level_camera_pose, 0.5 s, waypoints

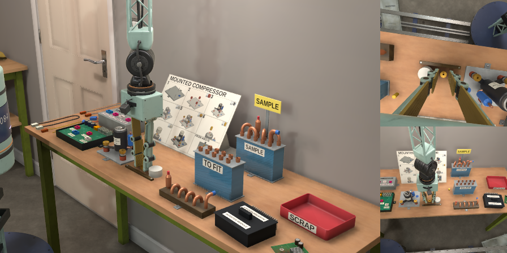R -155 723 1591, -1 100 0, -67 -1 74, 34. Base. Camera 1458, 0 35 94, 100 0 0
R461681648499600500433499574034 B500500500

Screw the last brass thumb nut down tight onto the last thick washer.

R461681648499600500433499574020
